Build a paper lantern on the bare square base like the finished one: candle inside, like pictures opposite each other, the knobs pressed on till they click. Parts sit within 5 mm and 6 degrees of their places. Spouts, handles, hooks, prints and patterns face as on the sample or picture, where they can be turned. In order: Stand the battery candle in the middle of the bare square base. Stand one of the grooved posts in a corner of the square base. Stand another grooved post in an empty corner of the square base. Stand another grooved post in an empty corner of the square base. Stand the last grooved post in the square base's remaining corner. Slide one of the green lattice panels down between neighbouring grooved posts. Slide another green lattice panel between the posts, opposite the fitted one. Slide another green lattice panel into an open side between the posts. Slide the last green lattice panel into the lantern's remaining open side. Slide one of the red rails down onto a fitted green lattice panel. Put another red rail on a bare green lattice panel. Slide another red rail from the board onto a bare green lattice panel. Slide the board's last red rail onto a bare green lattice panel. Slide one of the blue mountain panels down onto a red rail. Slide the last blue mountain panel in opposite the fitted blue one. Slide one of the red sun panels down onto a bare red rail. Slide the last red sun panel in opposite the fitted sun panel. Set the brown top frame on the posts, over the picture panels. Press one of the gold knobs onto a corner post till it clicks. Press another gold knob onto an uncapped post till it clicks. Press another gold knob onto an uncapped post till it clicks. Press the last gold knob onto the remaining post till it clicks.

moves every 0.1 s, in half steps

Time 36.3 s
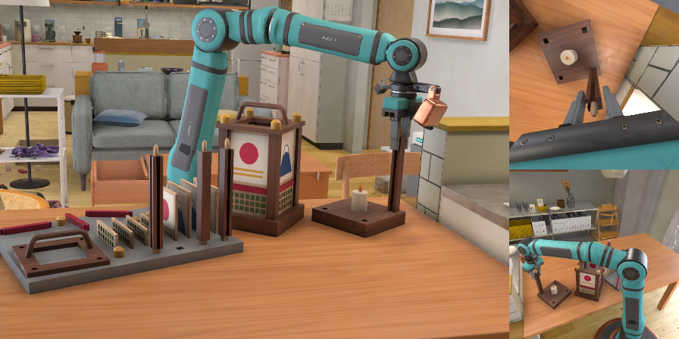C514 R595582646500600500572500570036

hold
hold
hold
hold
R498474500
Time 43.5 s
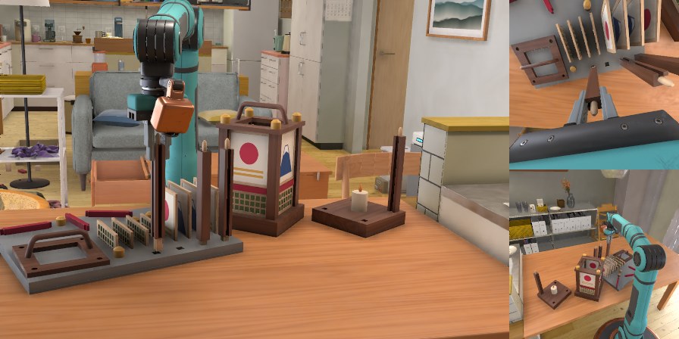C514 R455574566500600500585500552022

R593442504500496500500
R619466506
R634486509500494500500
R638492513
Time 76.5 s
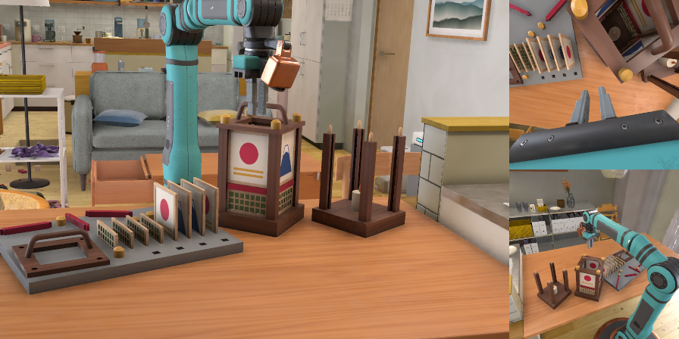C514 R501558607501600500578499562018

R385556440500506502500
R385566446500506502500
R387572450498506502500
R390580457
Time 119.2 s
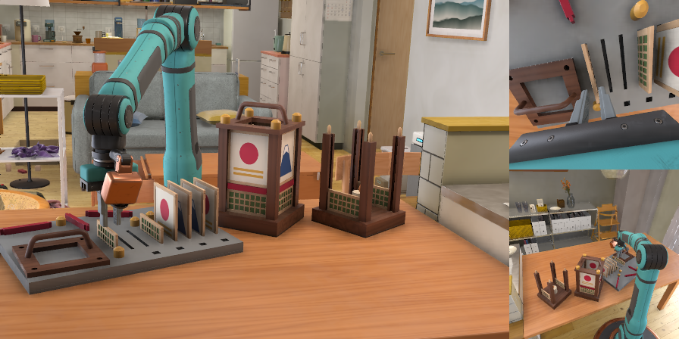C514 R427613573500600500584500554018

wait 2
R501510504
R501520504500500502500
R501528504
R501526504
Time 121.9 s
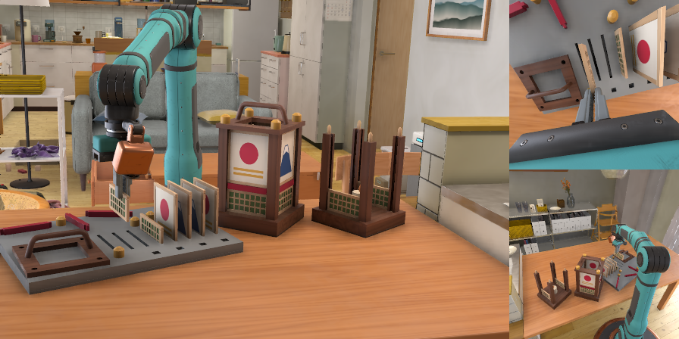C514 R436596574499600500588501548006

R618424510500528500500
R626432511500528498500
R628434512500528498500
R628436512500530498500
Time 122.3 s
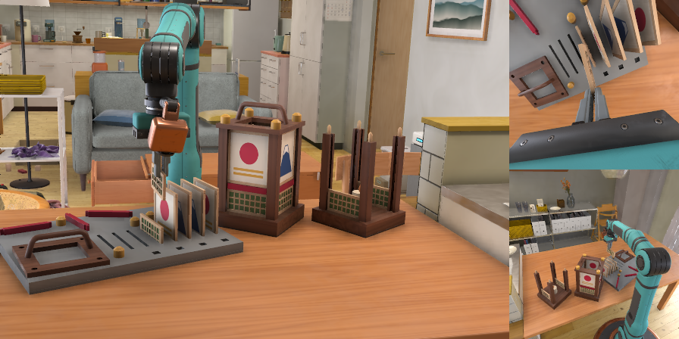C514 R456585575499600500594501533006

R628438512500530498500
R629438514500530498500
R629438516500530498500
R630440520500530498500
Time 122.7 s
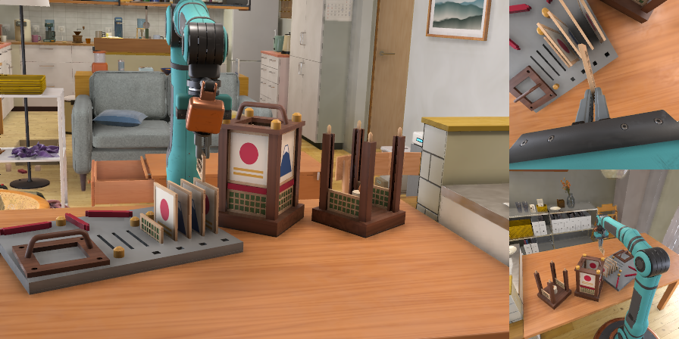C514 R478575577500600500599500516006

R630442524500530500500
R629444528500532500500
R628446534500532498500
R627450540500532498500
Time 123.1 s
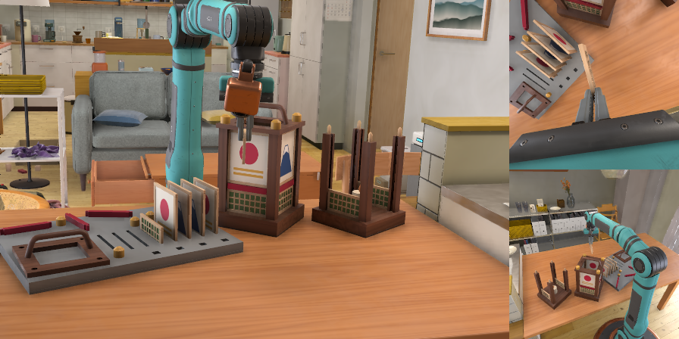C514 R500566581499600500600501498006

R626452546500532498500
R627456552500532498500
R624460558500534498500
R623462564500534498500
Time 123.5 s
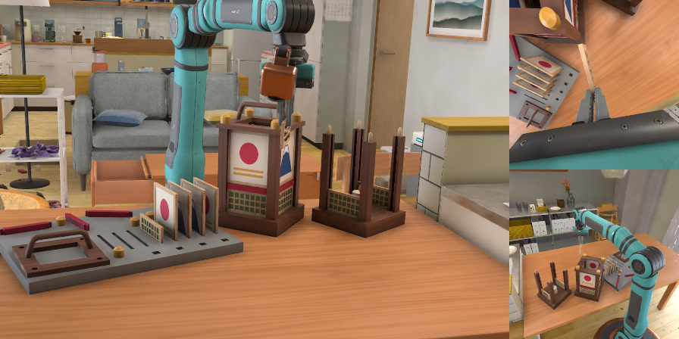C514 R521559590500600500598500478006

R620466567500534498500
R617468573500532498500
R616472579500532498500
R613476584500532498500
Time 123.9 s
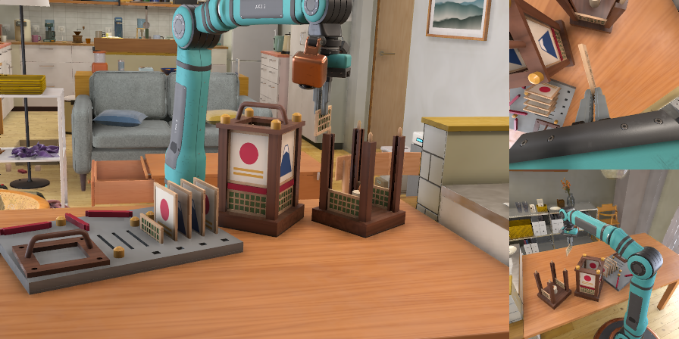C514 R541554602500600500592500460006

R611478588500532498500
R609480588500532498500
R608480590500532498500
R608482590500534500500
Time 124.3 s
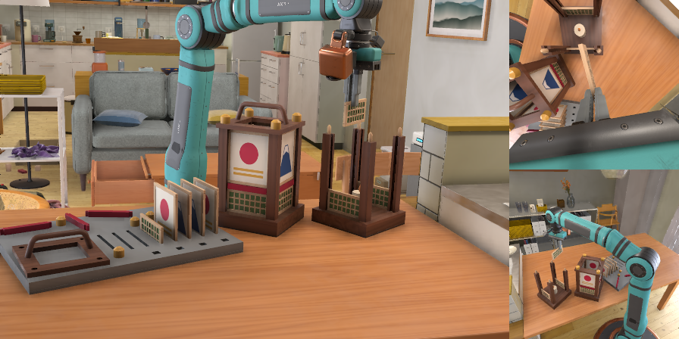C514 R560551616500600499583499444006

R607484587500532500500
R600494580502530498500
R586508569502526498500
R559526549502518498500
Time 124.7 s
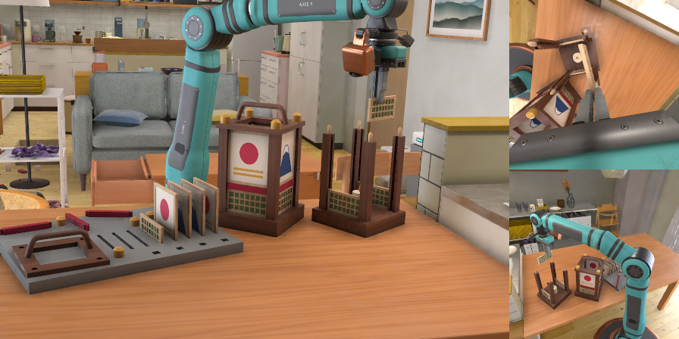C514 R577551629500600499572500430006

R532536528
R510530512500504498500
hold
hold
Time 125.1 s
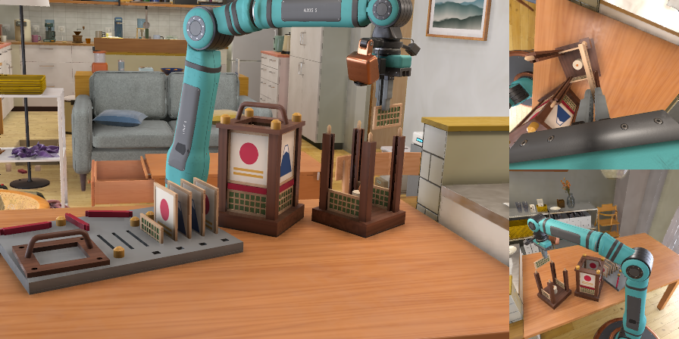C514 R579555631501600500570499428006

hold
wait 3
R494496499
hold
hold
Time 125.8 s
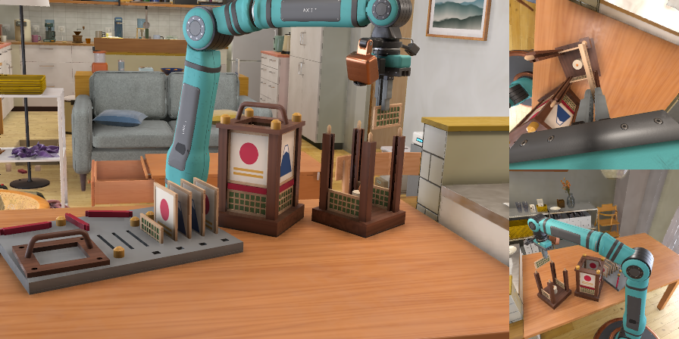C514 R579555631501600500570499428006

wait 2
R496500499
R496504497500498500500
R496508497
R496510499
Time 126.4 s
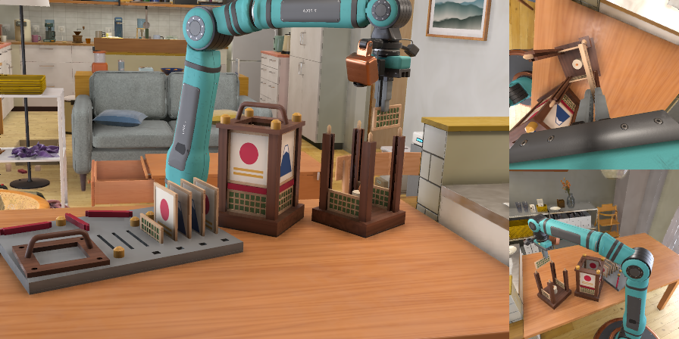C514 R579556631501600500570499429006

R496512499
R496512501
R498512502
R498512502
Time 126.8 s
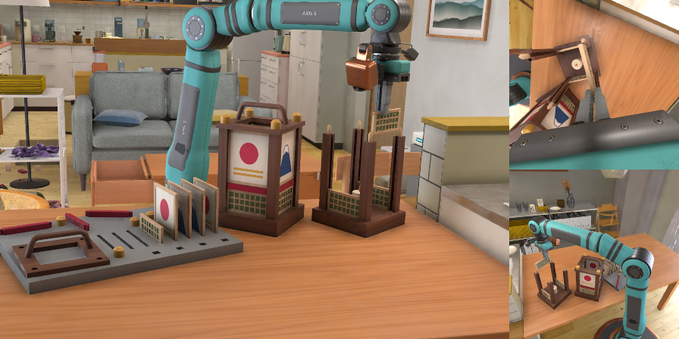C514 R579559631500600500570499429006

R498512502
R498512502
R498512502
R498512502
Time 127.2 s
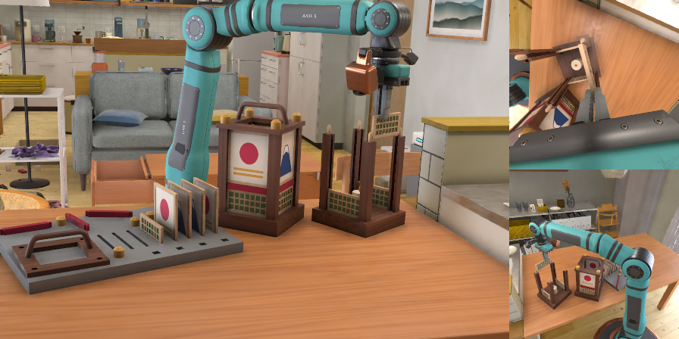C514 R579561631500600500570499429006

R498512500
R496512499
R496508499
R496504501
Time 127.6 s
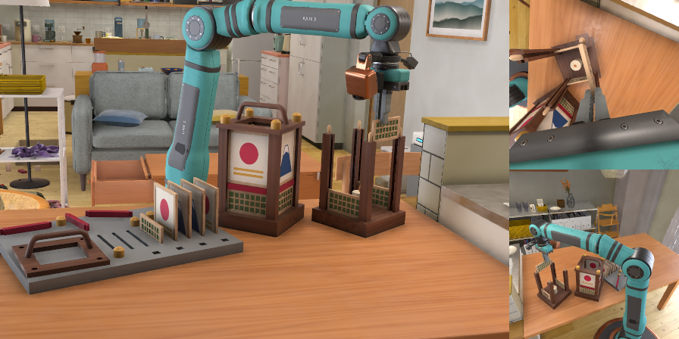C514 R579564630500600500570499429006

R498500502
hold
hold
R498520502500500500509
R498542502504500503500
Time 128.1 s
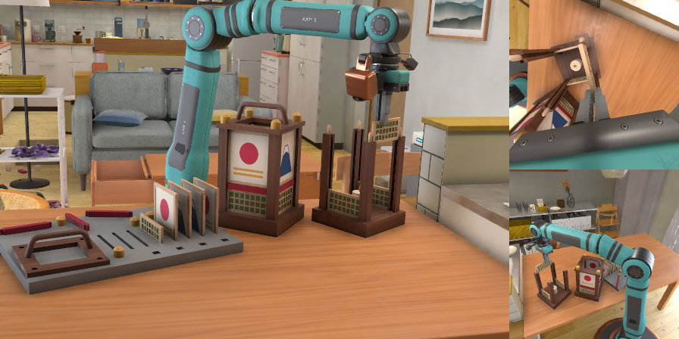C514 R579565631500600500570499429006

R498560502510500510500
R498564502519500519500
R497566504528500527500
R495566503533500532500
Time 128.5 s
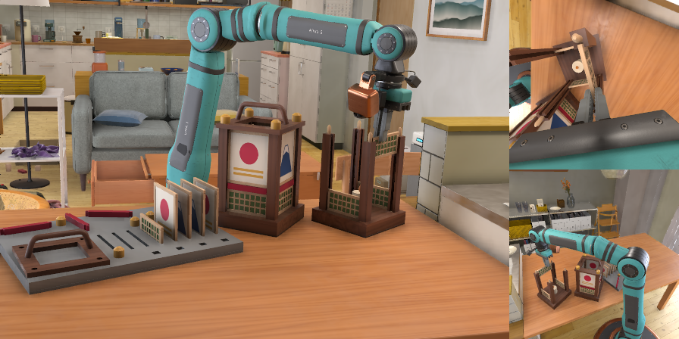C514 R579575631492599508570512429007

R495562503533500532500
R495558503529500529509
R497562504521500520500
R498566502512500512500
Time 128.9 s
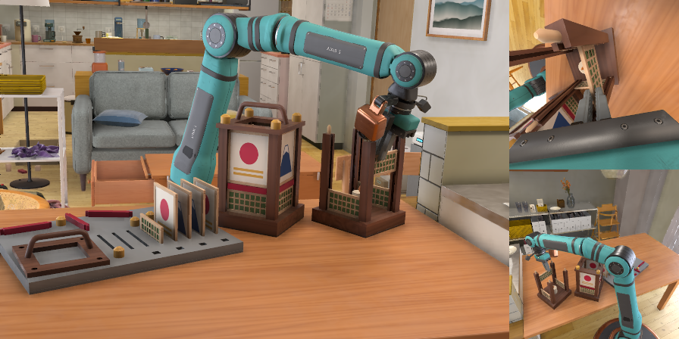C514 R579586631476594525566535433008

R498570502
R498570502
R498572502
R498572502
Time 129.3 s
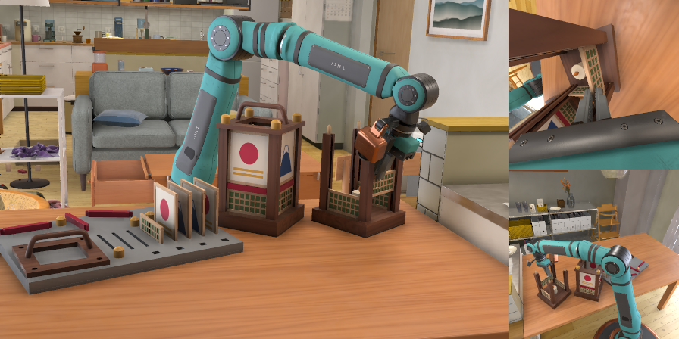C514 R579598631474593527565538434008

R498566502
R498558502
R498544502
R498530500
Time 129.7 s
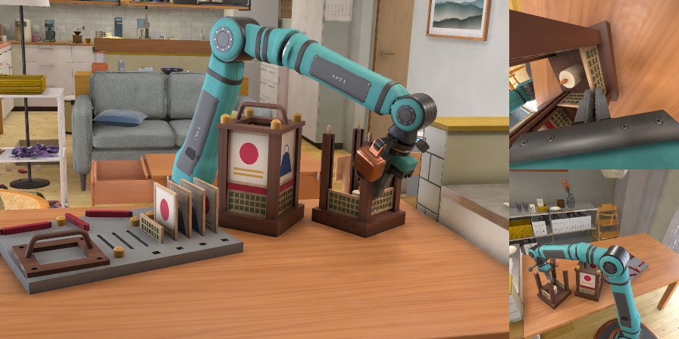C514 R579609631474593527565538434007

hold
R496506501
R496502501
hold
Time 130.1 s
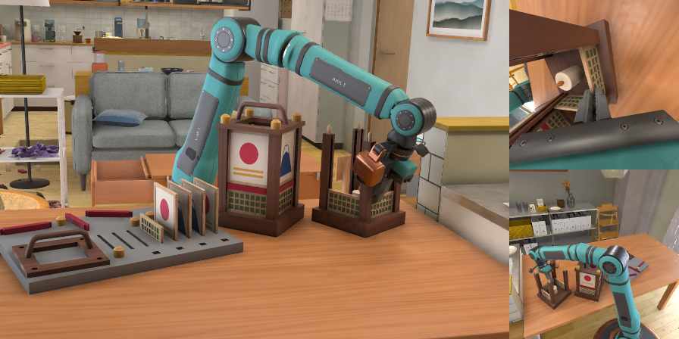C514 R579611631474593527565538434008

hold
R498498502
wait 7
R498498502500500500510
hold
hold
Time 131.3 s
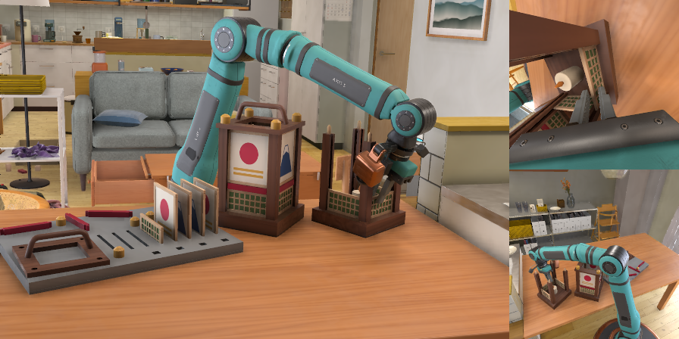C514 R579611631474593527565538434018

hold
hold
R498496500
hold
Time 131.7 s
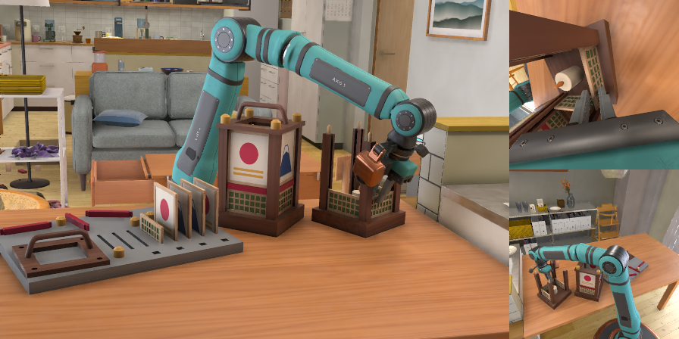C514 R579611631474593527565538434018

hold
hold
hold
R496474501
R496452501
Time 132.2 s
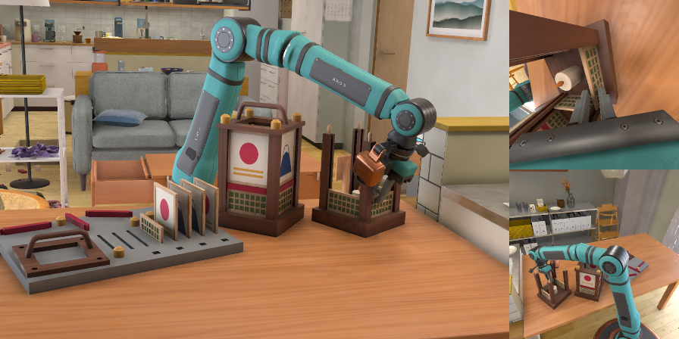C514 R579611631474593527565538434018

R496424501
R498410500
R498400500
R498400500498500498500
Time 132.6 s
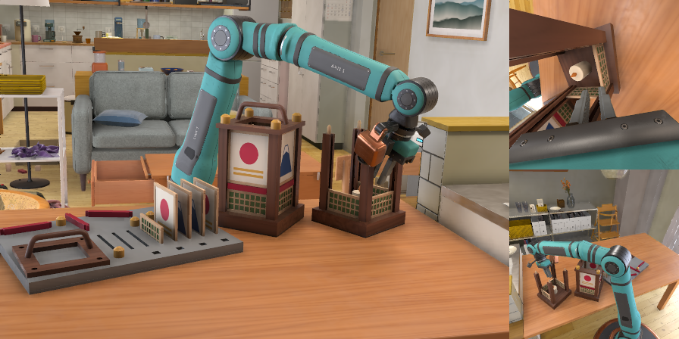C514 R579597631474593527565538434018

R498406502493500493500
R498412500484500485500
R496420499476500476500
R496426499471500471500
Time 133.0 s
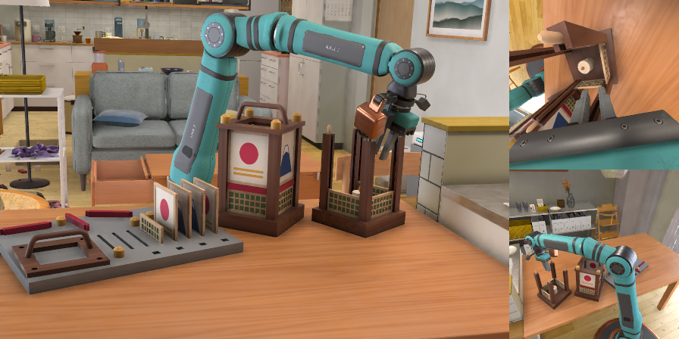C514 R579583631480596520567528432018

R496426499467500466500
R496424497467500466500
R484416489474496473500
R463414479485488483500
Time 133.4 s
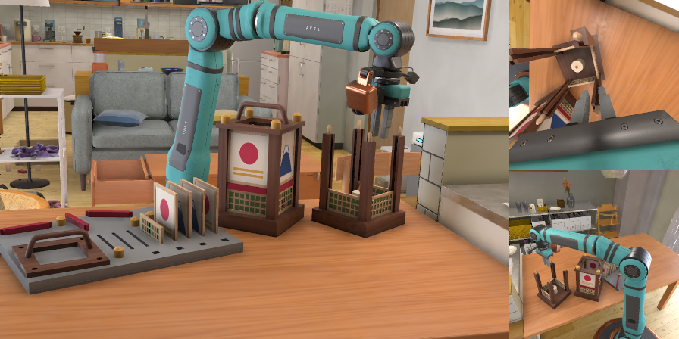C514 R578570630498600502570503429018

R429442462493478493500
R404478447498470498500
R385508438500464500500
R379520435500462502500
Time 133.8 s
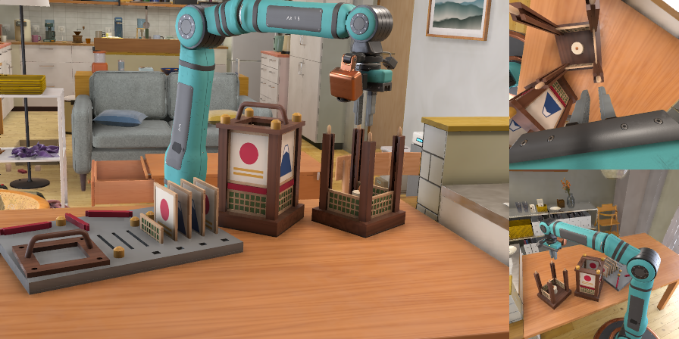C514 R565564623501600500580499441018

R375522436500462502500
R375524436500462502500
R375524436500460502500
R373524438498460502500
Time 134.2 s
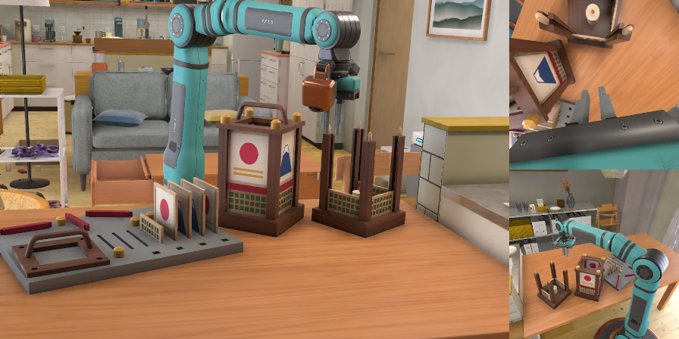C514 R544568612501600501592499460018

R372524442498460502500
R371524447498460502500
R370524451500460502500
R368526455500460502500
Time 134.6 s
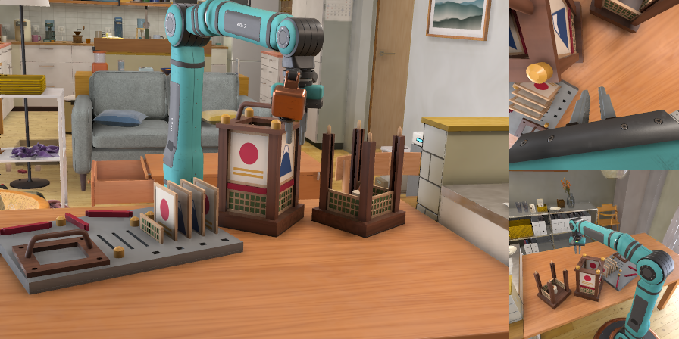C514 R523573602501600500598500483018

R367526457500462500500
R367526461498462500500
R364524467498462502500
R363524470498460502500
